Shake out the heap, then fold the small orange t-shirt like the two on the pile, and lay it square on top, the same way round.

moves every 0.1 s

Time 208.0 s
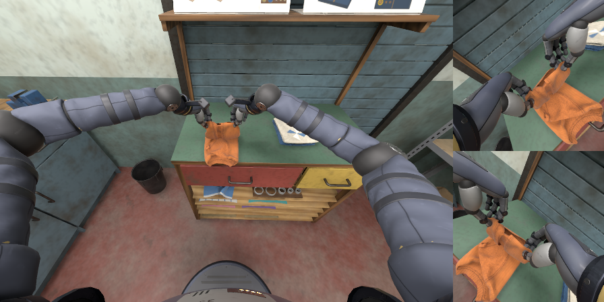C547 R511601379480598508474487596001t516541623i521556625m504557625r488552621l472554609e593577309 L481602379518598507467513406000t517457621i522441625m504442624r487446622l472444609e399552304 E500547

hold
hold
hold
hold
hold
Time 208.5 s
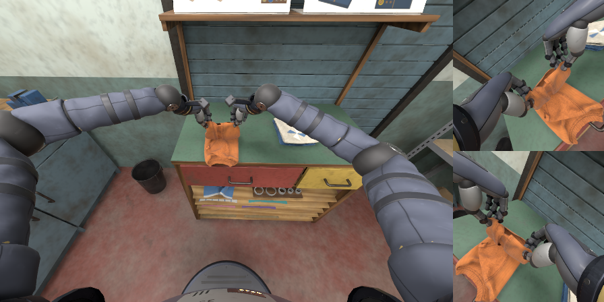C547 R511601379480598508474487596001t516541623i521556625m504557625r488552621l472554609e593577309 L481602379518598507467513406000t517457621i522441625m504442624r487446622l472444609e399552304 E500547

hold
hold
hold
R500502497502500500500 L500502497502500500500
R500504492505500500500 L500504494504500500500
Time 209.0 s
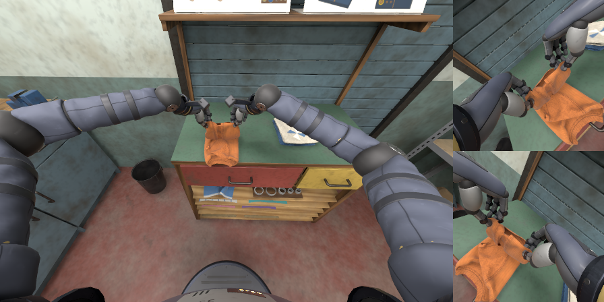C547 R511601379480598510474485595001t516541623i521556625m504557625r488552621l472554609e594577309 L481603378518598509467514407000t517457621i522441625m504442624r487446622l472444609e399552304 E500547

R500506489506501500500 L499505490506500499500
R500506487507501500500 L499506488508500499500
R499507486508500500500 L499507488509499499500
R499509485509500499500 L500508488509499499500
R500510486509500499500 L500508488509500499500
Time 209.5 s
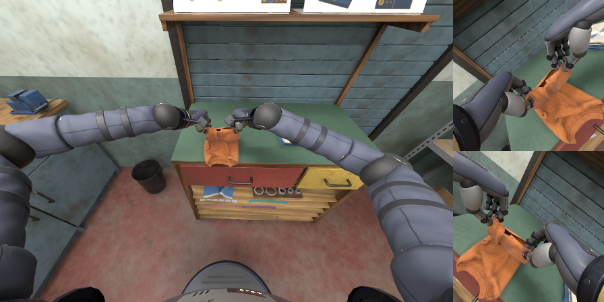C547 R510605373481595524474472592001t516541623i521556625m504557625r488552621l472554609e598583305 L481606373520595523469529409000t517456621i522441625m504443624r487446622l472444609e393558300 E500547

R499509487509500500500 L500508488508500499500
R499509489509500500500 L500509489508500499500m500502500
R500510490509500500500 L499510491509499499500e493514493
R500511490509500500500 L500511491509499499500e496517494
R500511490509500500500 L500511491509500500500t500492497e496520493
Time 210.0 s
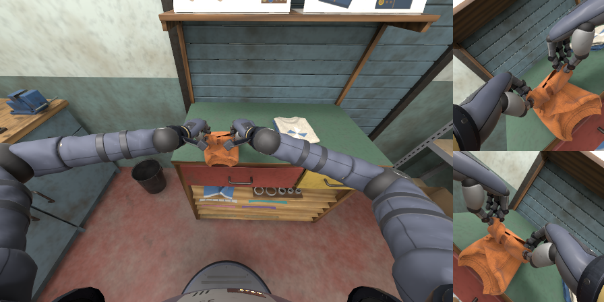C547 R510610367481590540474456586001t516541623i521556625m504557625r488552621l472554609e602590299 L481611368521590539470544415000t516456621i522441625m504444624r487446622l472444609e389567296 E500547

R500511490510500500500 L500511491510500500500e495520492
R499511491510500500500 L500511492510499499500r500501500
R499511493509500500500 L500512493509499499500
R500511494508500499500e502511491 L500511494508500500500
R500511495508500499500e502510492 L500511495508500500500
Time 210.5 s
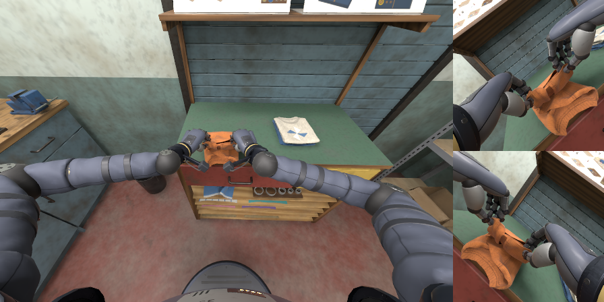C547 R510616363481581555474442577001t516541623i521556625m504557625r488552621l472554609e603598293 L481617364521581554471558424000t516456621i522441625m504444624r487447622l472444609e388578292 E500547

R500510495508500500500 L500511496508500500500
R500510496508500500500 L499511496508500500500
R500510496508500500500 L500510496508500500500
R500510496507500500500 L500511496508500500500
R500510497507500500500 L500510497507500499500
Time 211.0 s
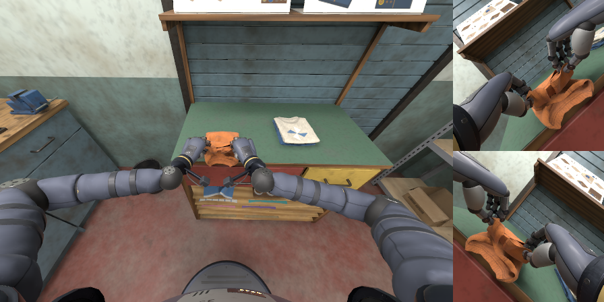C547 R510621361482572567474431567001t516541623i521556625m504557625r488552621l472554609e603605288 L481622362521572566471569434000t516456621i522441625m504444624r487447622l472444609e388587288 E500547

R500509497506500500500 L500509497506500499500
R500508497506500500500 L500508498506500500500
R499507498505500500500 L500507498505500500500
R499506498503500500500 L501505498503500500500
R500502499502500500500 L500503499502500500500
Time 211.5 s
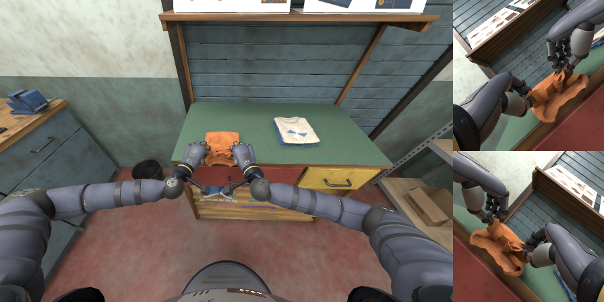C547 R510625360482565574474425560001t516541623i521556625m504557625r488552621l472554609e602610284 L481626361522565572471575441000t516456621i522441625m504444624r487447622l472444609e389592286 E500547

hold
L500500500
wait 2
R500500500
R501500500
R501500501
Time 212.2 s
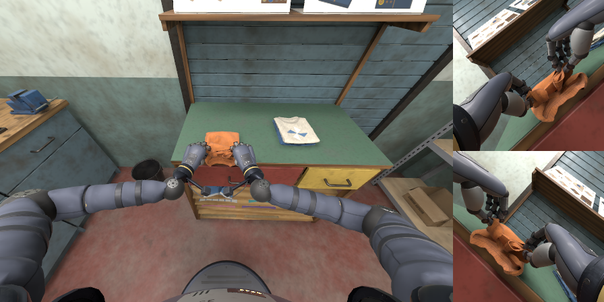C547 R510625360482565574474424560001t516541623i521556625m504557625r488552621l472554609e603610284 L481626361522565573471576441000t516456621i522441625m504444624r487447622l472444609e389593286 E500547

hold
R500500500
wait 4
Rt500502499
Rt500501500 L501500500
Ri500498500 Lt501493498
Rt500499501i500499500m499500500r500503500l500503500 Lt500499500i499506498m500499500r500498500l500498500
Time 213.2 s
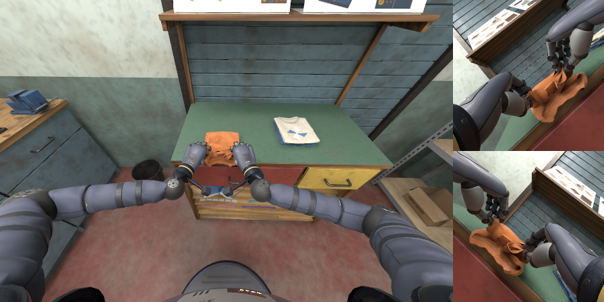C547 R510625360481565574474424560001t516540623i521556625m504557625r488552621l472554609e603610284 L481626361522565573471576441000t516456621i522441625m504444624r487447622l472444609e389593286 E500547

R500500499t500494501i500504500m500503500r500508500l501506500 L500500499t500508502i499500500m500496501r500493500l500494500
Rt499492501i500505500m500504500r500509500l500508500 Lt499512503i499498500m500495501r500492500l500493500
R500499499l500507500 L501500499t500512502i500497500
Lt500506501
Rt500497500i500503500m500503500r500504500l500504500 Lt500504500i500497500m500497500r500497500l500497500
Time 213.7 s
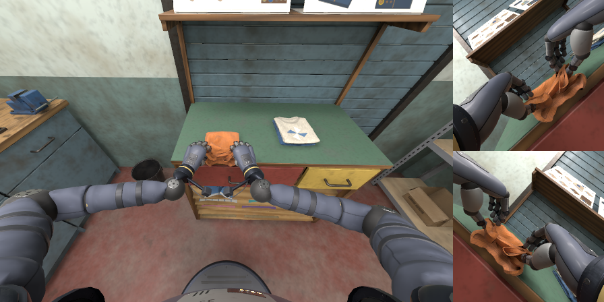C547 R510625360481565574474424560013t515532624i521561625m504561625r488561621l472564609e603610284 L481626361522565573471576441015t515468624i521439625m504439625r487438622l472437609e390593286 E500547

Ri500503500r500503500 L500500499l500497500
R500500498t500496500i500504500m500504500r500504500l500504500 L500500498t500504500i500496500m500496500r500496500l500496500
R500500496i500503500 L500500497e500497501
R500500494t500496500i500504500m500504500r500504500l500504500 L500500495t500504500i500496500m500496500r500496500l500496500
R500500493 L501500492
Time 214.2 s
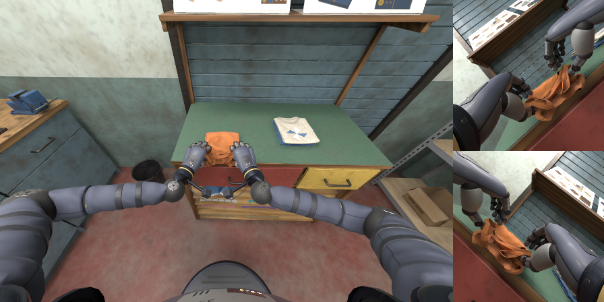C547 R510625358482565574474424560024t515527624i521566625m504567625r487567621l472569609e603610283 L481627359522565573471576441025t515473624i521433625m504433625r487433622l472431609e389593286 E500547

R500500491500500501500t500496500i500504500m500504500r500504500l500504500 L500501490500501499500t500504500i500496500m500496500r500496500l500496500
R499499489e504501497 L500500489
R499499488500499501500t500496500i500504500m500504500r500504500l500504500e504500498 L500500489500500499500t500504500i500496500m500496500r500496500l500496500
R500499489501499501500e503501496 L500500489500500499500
R500500491t501496500i500504500m500504500r500504500l500504500 L500500490500501499500t500504500i500496500m500496500r500496500l500496500
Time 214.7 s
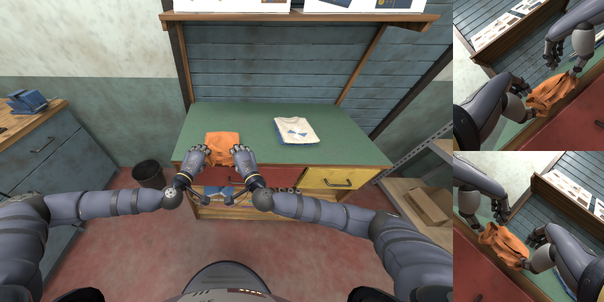C547 R510625352480564574475423559034t514522624i521572625m504572625r487573621l472574609e604611281 L481627353523564573472576442035t515478624i521428625m504428625r487428622l472426609e388594283 E500547

R499500493500499501500 L501500492500501498500
R498500494500499502500t500495500i500504500m500504500r500504500l500504500 L501501495t500505500i500496500m500496500r500496500l500496500
R499502496500499502500 L501502497501501498500
R499503498500499502500t500495500i500505500m500505500r500504500l500504500 L501503498501501498500t500505500i500496500m500495500r500496500l500495500
R499504499501499502500i500503500 L500504498501501498500l500497500
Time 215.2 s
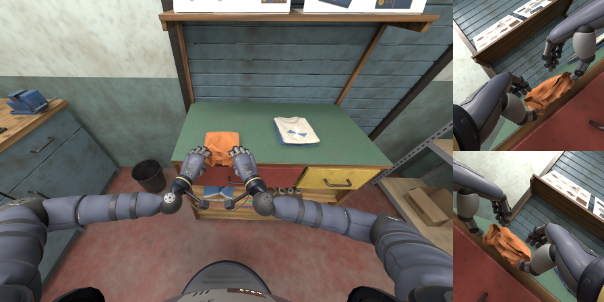C547 R509626350476563574476422558047t515516624i521578625m504578625r487578621l472580610e605612279 L482627351527563573474578443047t515484624i521422625m504422625r487422622l472419609e387595282 E500547

R499504499501499503500t500495500i500505500m500505500r500505500l500505500 L501504498501502497500t500504500i500495500m500495500r500495500l500496500
R500505499501499503500m500503500 L501504498500502497500m500497500l500497500
R500506499501499503500t500495500i500505500m500504500r500505500l500505500 L501504499500501498500t500505500i500495500m500496500r500495500l500495500
R500506499501499502500 L501505500501501498500l500497500
R500504500t500496500i500504500m500504500r500504500l501503500 L501504501t501505500i500496500m500496500r500496500l501497500
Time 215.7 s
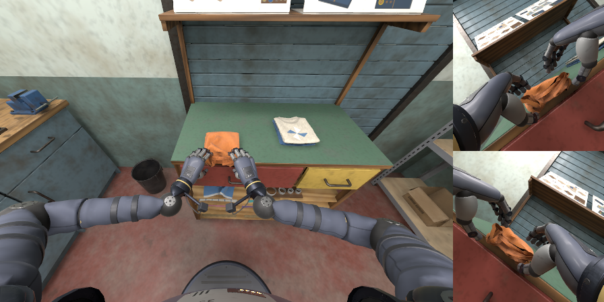C547 R509628350472560575479420556058t515510624i521584625m504583625r487584621l472587610e605614276 L483630351532560573476580445059t514490624i521416625m504416625r487416622l472414609e387597280 E500547

R499504501l500502500 L501504501l500498500
R499504503t500496500i500503500m500504500r500503500l500503499 L501503502t500504500i500497500m500496500r500496500l500497500
R499504504501500501500 L502503504
R499504505t500496500i500504500m500504500r500504500l500503499 L502503505501500500500t500503500i500496500m500496500r500496500l500497499
R499503506501500500500i500503500r500503500 L501503505e504500504
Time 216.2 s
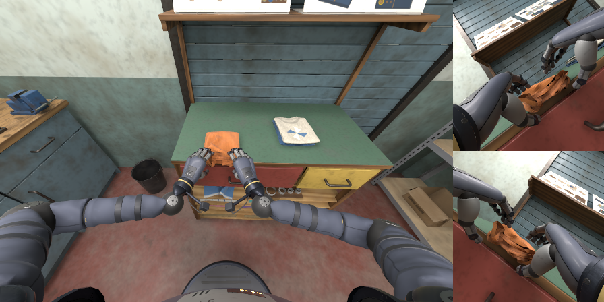C547 R508631352471559575479419556069t515505624i521589625m504589625r487589622l473589609e604615276 L484632352532560574476580445069t515495624i521411625m504411625r487410622l472410609e388598281 E500547

R499502506t500496500i500504500m500504500r500504500l500505498 L501503505t500504500i500496500m500497500r500497500l500497499e503499505
R499502504l500503499 L501502504m500498500
R500502503 L501501503
L501499502501500500500
hold
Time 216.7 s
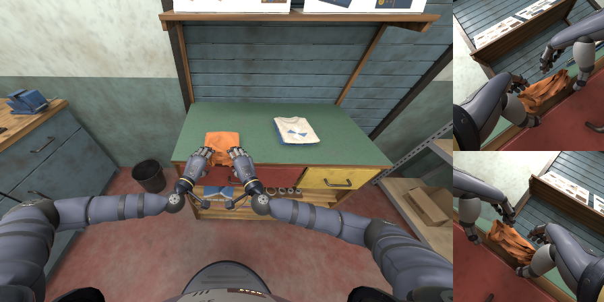C547 R508631354472559576479419555075t515502624i521592625m504592625r487592622l472593608e603615277 L484632354532559574476581446075t515498624i521408625m504409625r487408622l472407608e390598282 E500547

hold
R499501502 L500501502
R499502505 L500501505
R500502507 L500501507
R500502507e499496505 L500500507
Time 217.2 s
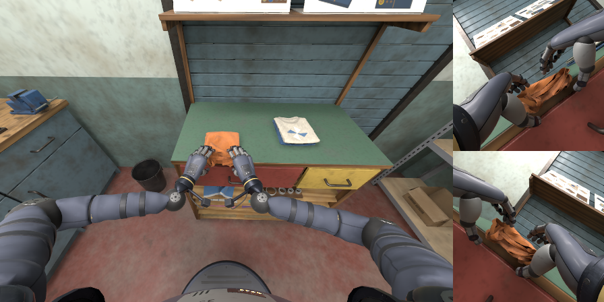C547 R508632356472559576479419555075t515502624i521592625m504592625r487592622l472593608e602615278 L484633357532559574476581446075t515498624i521408625m504409625r487408622l472407608e390598283 E500547

R499501507e499496506 L501500506
R499499507e498498504 L501499506
R500498506 L501498506
R500497505i500499500m500499500 L500497505t500499500
R500497504 L500496504
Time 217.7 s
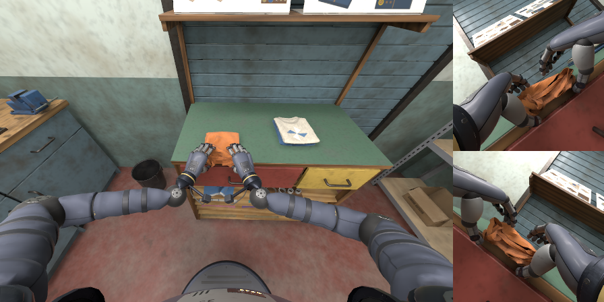C547 R507632359472559576479419555075t515502624i521591625m504592625r487592622l472593608e601614280 L484632360532559574476581446075t515498624i521408625m504409625r487408622l472407608e391598284 E500547

R500496504t500501500r500497500l500498501 L500495503499499500500i500501500m500501500r501501500
R500495503499500500500r500499500l500499500 L500494503
R500494502498500500500t501500500i500499500r500498500l500498501 L500494503499500500500t500499500i500502500r500501500l500501500
R501493502t501505500i500496500m500498500r500494500l500495501 L500494502498500500500
R501494502499500500500t500503500i500498500r500499500l500501500 L500493501t500497500r500503500l500503501
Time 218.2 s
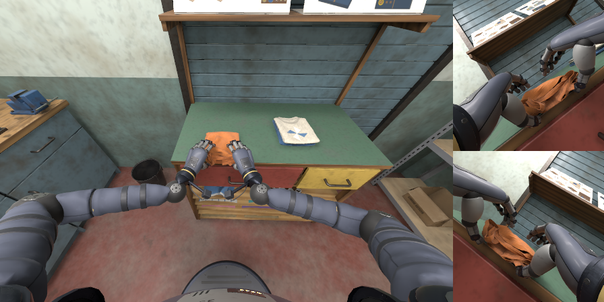C547 R508629361472560574479420557070t515504624i521589625m504590625r487587622l473588609e602613281 L484629361531561573477579444072t515497624i521410625m504409625r487409622l472408608e391596285 E500547

R501495502t500505500i500497500m500498500r500496500l500497500 L500494502499500500500t500498500m500501500r500501500l501502501
R500496502499500500500t500501500i500499500m500498500r500501500l500501500 L499496502t500498500i500501500r500502500l500502501
R500497503t500505500i500496500r500495500l500496500 L500497503499500500500i500502500m500502500l501500500
R500498504499500500500t500501500i500499500m500497500r501500500l500501500 L500498504t500498500i500502500m500503500r500502500l500501500
R501499505498500500500t500504500i500497500m500499500r500496500l500496500 L500498505499500500500t500494500i500503500m500501500r500505500l500505500
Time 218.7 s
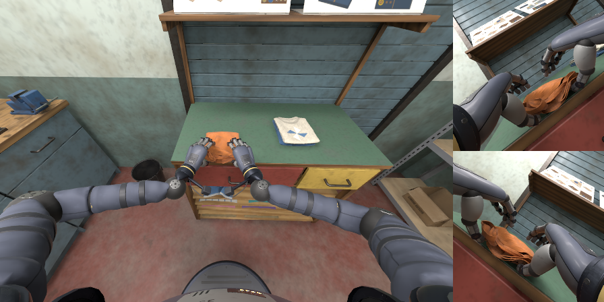C547 R508627362472562573479422558063t515508624i521585625m504587625r488585622l473588609e602611283 L484627363531562572476578443067t515494624i521412625m504412625r487412622l473412610e391595286 E500547

R501499505t499500500i500499500m500497500r500501500l500501500 L500499506t500498500i500501500r500502500l500501500
R500500505m500498500 L500500506499500500500i500501500m500501500l499496499
R500500505499500500500t500501500m500497500r500501500l500501500 L500500505i500501500m500503500l499496499
R501501505t500501500 L500500505499500500500l500499500
R501501505t501500500m500500501r500497500l500497500 L500501505t500498500m499500500r500502500l500501500
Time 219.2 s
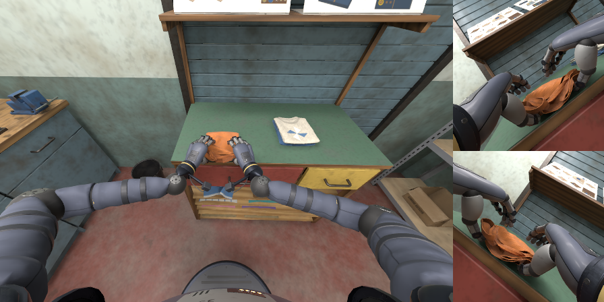C547 R508628365472563572479423560060t515510624i521584625m504584625r488585622l473586610e602610284 L484627366531563571476577441064t515493624i521414625m504414625r487414622l473413610e391594287 E500547

R500501505t500505500i500496500m500499500r500493500l500494500 L500501505499500500500t500499500i500501500m500501500r500501500e501496504
R500501505499500500500t500502500i500497500m500498500r500498500l500499499 L499501504t500498500r500503500
R501502504t500505500i500497500r500496500l500497499 L499501504t500494500i500503500m500502500r500505500l499502499
R500501502t500499500i500500501r500502500l500502500 L500502502t500499500i500502500r500500499l499497499
Rt500499500i500501500 L500501501i500501500r500498500l500501499
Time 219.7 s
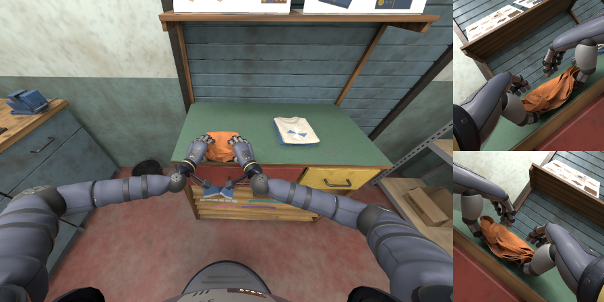C547 R508628367472564571479423561054t515513625i521582626m504582625r488581622l473583609e601610285 L484628368532564570476577440058t515489624i521416625m504416625r487417621l473416610e392593288 E500547

R500500500 Ll500497499
L500500500
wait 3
R500501500t500502500i500498500m500498500r500498500 L500500500499500500500t500497500i500502500m500502500r500502500l500501500
Rt500503500m500499500r500495500l500495500 L500501500t500496500m500501500r500506500l500506500
R500502499499500500500t500510499i500495500m500497499r500495500l500494500 L500502500499500500500t500489500i500505500m500502500r500506500
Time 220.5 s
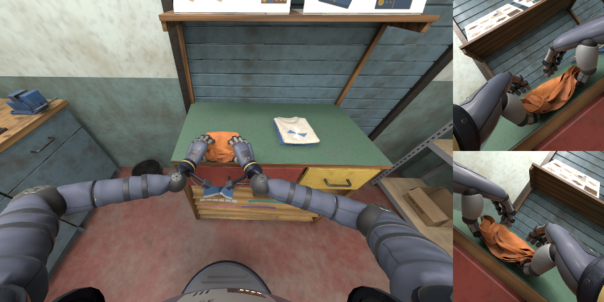C547 R508629367472564571479423561053t515513625i521581625m504581625r488580622l473583610e601610285 L484628368532565570476576440056t515488624i521418625m504417625r487418622l473416609e392593288 E500547

R501502499t500505500i500495500m500495500r500495500l500497500 L500503500498500500500t500495500i500505500m500505500r500505500
R501502499498500500500t500503500i500495500l500498500 L499503500498500500500t500497500i500505500r500503500l500502500
R501502499t500503500i500495500m500496500r500496500l500496500 L499502500498500500500t500497500i500505500m500505500r500504500l500504500
R501502499499500500500t499500500i500499500m500499500r500496500l500495500 L499503500498500500500i500504500m500505500
R501503499499500500500t500506500i500498500m500498500r500496500l500495500 L500502500498500500500i500501500m500501500r500505500l500505500
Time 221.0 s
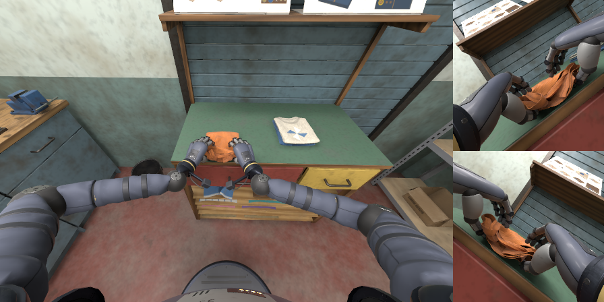C547 R509630367472566570479425563040t515520624i521574625m504576625r488573622l473575610e601610285 L484630368532567567477574437041t515481624i521425625m504424625r488425622l473423609e392593289 E500547

R500503499499500500500t500502500i500497500m500497500l500499500 L500502500498500500500t500490498i500505499m500503499r500505500l500504500
R500502499498500500500t500504500i500495500m500495500r500497500l500497500e502497503 L500502500498500500500t501482497i500509499m500505499l500504500
R500502498t500503500i500495500m500495500e502496503 L500503499498500500500t501482496i500510498m500506499r500503500
R501502498499500500500t500504500i500495500m500495500r500496500l500496500e502498500 L500502499498500500500t501487497i500509499m500506500r500504500l500504500
R501502498499500500500t500504500m500495500l500497500 L499502499498500500500t501492498i500507499m500506500r500505500l500505500
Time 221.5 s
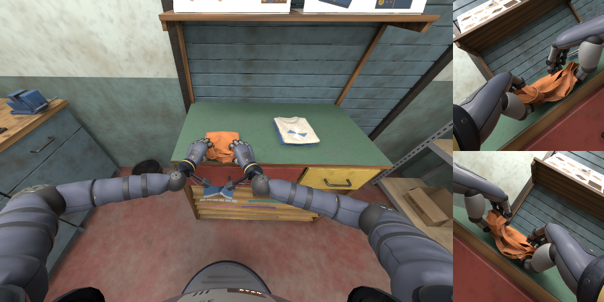C547 R509631366471568568479427565029t515524624i521568625m504569625r488569622l473571610e602609285 L484631367532570564477572434014t516462620i521436623m504430624r488431622l473429609e392593289 E500547

R500501499499500500500t500504499m500499500r500495500l500495500 L499502499t500494498i500506499m500505499r500505500l500505500
R500501499499500500500t500510498i500495499m500498499r500495500l500494500 L500501499499500501500t500494499i499506499m500505499r500505500l500505500
Rt499500500i500499500m500499500l500496500 L500501499t500494498m500504499r500504500l500504500
Rt500505499i500497499m500498500r500497500l500497500 L500500500499500500500t500493498i500506499r500503500l500503500
Rt501511497i500494498m500495499r500498500l500498500 Lt501492498i500507499m500504500r500503500l500503500
